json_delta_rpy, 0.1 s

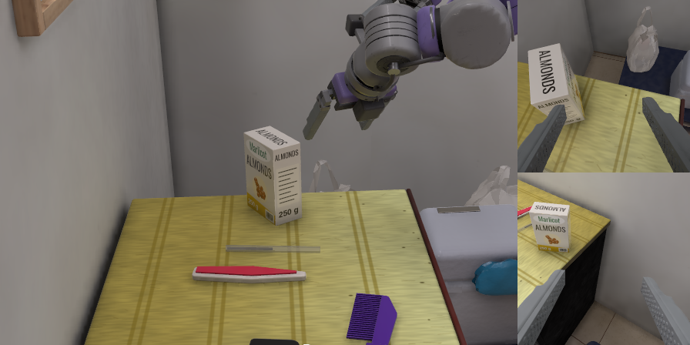R 400 -366 221, 78 37 -50, 45 -89 5, 80. L 476 -77 162, 24 -65 -72, -94 -34 0, 80. Camera 563 1099 618, 3 -91 -41, -100 -1 -4

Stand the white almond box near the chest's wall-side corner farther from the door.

{"left": {"position": {"x": 13.5, "y": 6.1, "z": -1.5}, "rotation": {"roll": 0.0, "pitch": 0.0, "yaw": 2.3}}}
